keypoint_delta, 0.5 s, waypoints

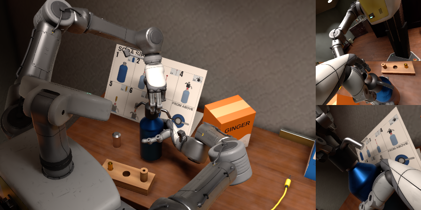R -8 1087 1150, -95 26 16, 16 -1 99, 77, tips 10 -1 133, 26 94 136, 8 91 137, -10 96 132. L 8 950 1146, 0 100 0, -27 0 96, 62, tips 12 -12 134, 26 -91 136, 7 -90 136, -11 -43 71. Base. Camera 1212, 2 64 77, 100 -3 0

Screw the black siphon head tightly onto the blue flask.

R500498499502500517498501487t490531498i498481500m498475494r500493500 L500516500505500484495500516t502492500i500510500m500511500r500500499 B500500500
